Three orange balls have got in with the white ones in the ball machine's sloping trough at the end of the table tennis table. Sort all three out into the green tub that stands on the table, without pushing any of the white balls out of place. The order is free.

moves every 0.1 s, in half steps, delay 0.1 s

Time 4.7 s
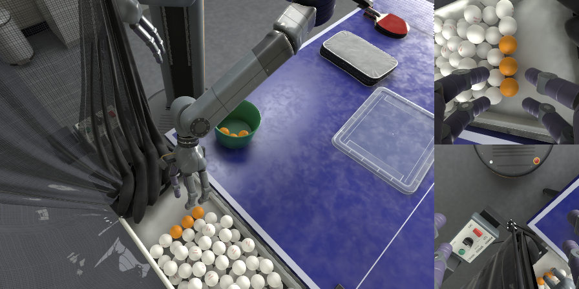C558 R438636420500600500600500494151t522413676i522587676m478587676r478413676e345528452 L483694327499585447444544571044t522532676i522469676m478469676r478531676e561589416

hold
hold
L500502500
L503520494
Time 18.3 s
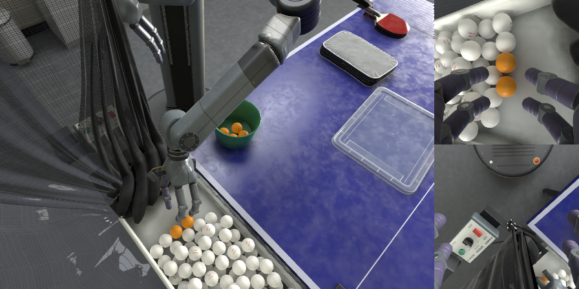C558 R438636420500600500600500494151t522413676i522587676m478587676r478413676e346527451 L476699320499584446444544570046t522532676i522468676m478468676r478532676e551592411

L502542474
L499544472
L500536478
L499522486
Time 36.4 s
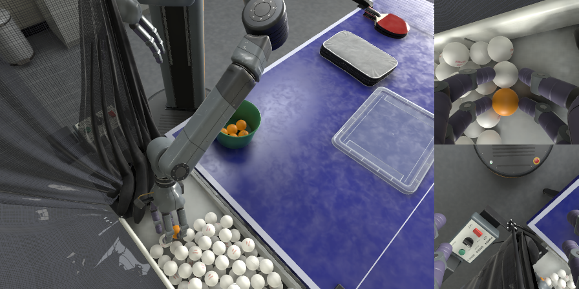C558 R437636420500600500600500494151t522413676i522587676m478587676r478413676e345528452 L467711305499585447445544571029t522524676i522476676m478472676r478526676e533601406

L498488502
L497476506
L493458517
L494442525
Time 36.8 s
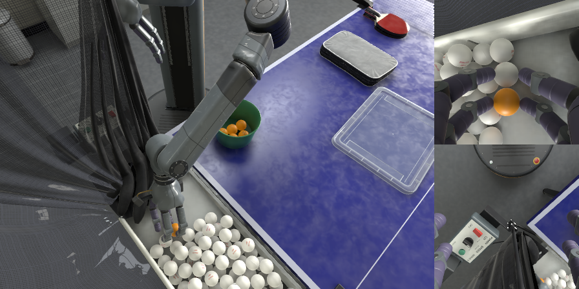C558 R437637420500600500600500494151t522413676i522587676m478587676r478413676e345528452 L467707306499585447445544571029t522524676i522476676m478473676r478528676e534599406

L497438534
L503446538500500500500
L502468526
hold
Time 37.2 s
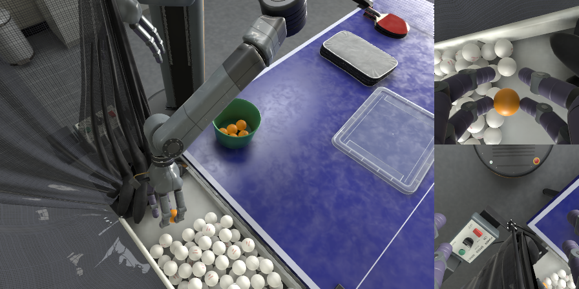C558 R437636420500600500600500494151t522413676i522587676m478587676r478413676e345528452 L467694314498584446445544571029t522524676i522476676m478473676r478528676e542591407

hold
hold
hold
hold
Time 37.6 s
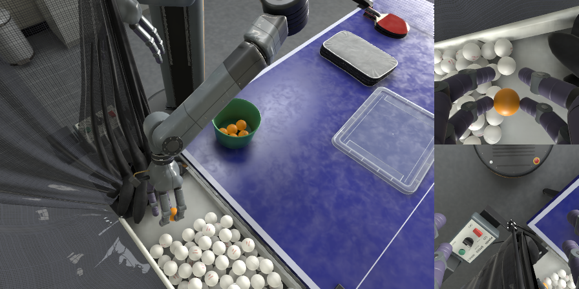C558 R437637420500600500600500494151t522413676i522587676m478587676r478413676e345528452 L467694314499584447445544571029t522524676i522476676m478473676r478528676e542590407

hold
hold
L512476519502500500500
L526450540
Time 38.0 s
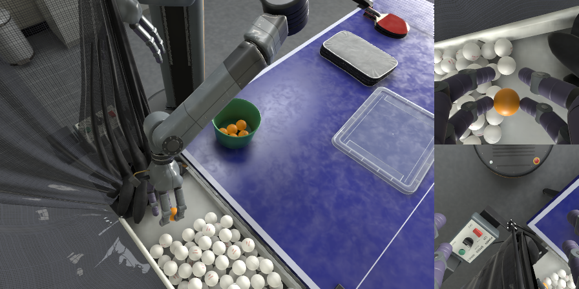C558 R437637420500600500600500494151t522413676i522587676m478587676r478413676e345528452 L467694314499585447445544571029t522524676i522476676m478473676r478528676e542590407

L537432551506498501500
L542430560510496503500
L544432564512496505500
L546440568514496505500e568464544
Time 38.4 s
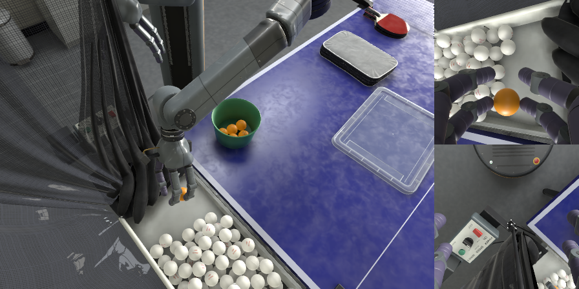C558 R437636420500600500600500494151t522413676i522587676m478587676r478413676e345528452 L475680326498587451443539572029t522524676i522476676m478473676r478528676e555582412

L549446572516496505500
L551452576518496504500
L553462579520496504500
L556470581520496504500
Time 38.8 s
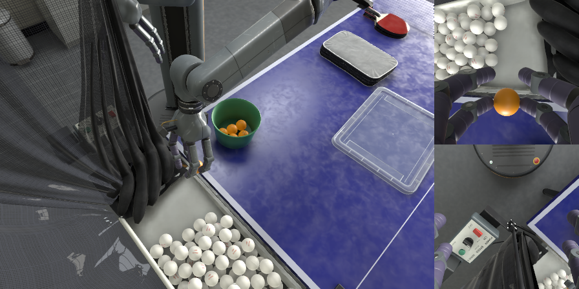C558 R437636420500600500600500494151t522413676i522587676m478587676r478413676e345528452 L486668343496592461440529574029t522524676i522476676m478473676r478528676e571576423

L556482583520496504500
L556488583520496504500
L558494585520494504500
L558498585518494504500e549506574
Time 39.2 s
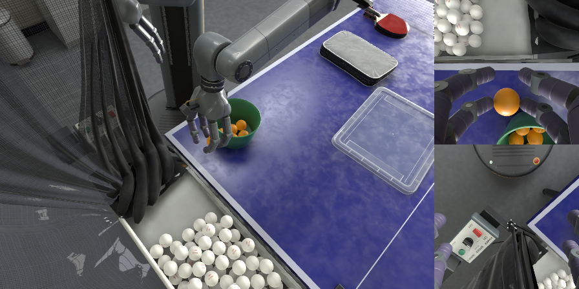C558 R437636420500600500600500494151t522413676i522587676m478587676r478413676e345528452 L498665361494596474437516576029t522524676i522476676m478473676r478528676e584576437

L558502585516496505500
L556502585516496505500
L554502583514496503500
L549502576512498503500
